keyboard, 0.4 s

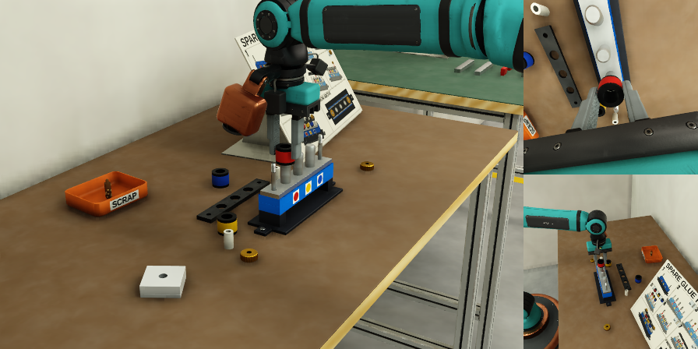R 36 442 1170, 0 100 0, 85 0 -53, 33. Camera 573, 0 39 92, 100 1 0

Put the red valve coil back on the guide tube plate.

> f31 x33
